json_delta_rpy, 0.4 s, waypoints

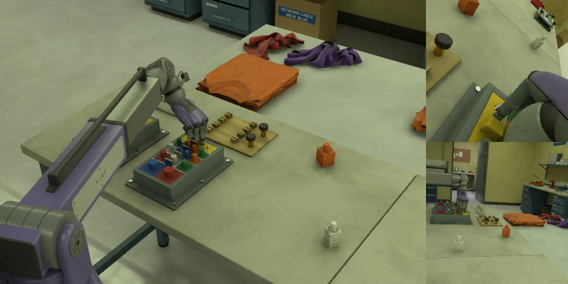R 617 395 74, 0 -1 -100, 37 -93 1, 7, tips 15 28 122, 15 67 123, 7 34 81, -8 29 75, -18 31 65. Base. Camera -58 -935 1115, 39 72 -58, 87 -50 -3

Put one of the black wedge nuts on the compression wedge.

{"arm": {"position": {"x": 5.0, "y": -1.6, "z": 33.0}, "rotation": {"roll": -0.1, "pitch": 0.1, "yaw": 6.2}, "thumb": {"thumb_x": 0.2, "thumb_y": 0.0, "thumb_z": 0.1}, "index": {"index_x": -0.2, "index_y": 0.3, "index_z": 0.1}, "middle": {"middle_x": -0.1, "middle_y": 2.5, "middle_z": 6.1}, "ring": {"ring_x": -0.9, "ring_y": 1.7, "ring_z": 3.0}, "little": {"little_x": -0.1, "little_y": 0.9, "little_z": 5.6}}, "base": {"forward": 0.1, "left": 0.0, "turn_left": 0.0}}
